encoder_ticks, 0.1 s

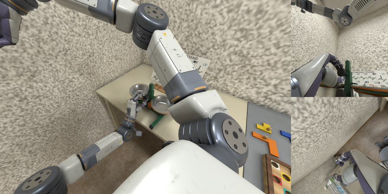R joints 118 24 -94 65 140 -59 118, 639 44 1373, 0 100 0, 39 0 -92, 32, tips 15 23 124, 24 71 125, 6 70 125, -10 40 66, -21 39 59. L joints 56 -14 -107 66 -98 -55 -171, 397 -367 1010, 3 -100 0, -44 -1 -90, 25, tips 15 -26 124, 24 -66 126, 7 -66 125, -10 -42 56, -22 -42 51. Torso joints 709. Base. Head -47 44. Camera 106 -60 1425, 49 -53 -69, -74 -68 0
3394,2320,979,2784,3644,1375,3389,32,15,23,124,24,71,125,6,70,125,-10,40,66,-21,39,59,2686,1893,835,2797,928,1424,101,25,15,-26,124,24,-66,126,7,-66,125,-10,-42,56,-22,-42,51,709,0,0,2048,1509,2549

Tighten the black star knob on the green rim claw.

3394,2320,979,2786,3644,1376,3390,33,14,23,124,24,71,125,6,70,125,-10,40,66,-21,39,59,2691,1892,826,2798,941,1418,100,12,15,-27,124,24,-66,126,7,-66,125,-10,-43,56,-22,-42,51,710,0,0,2048,1510,2549
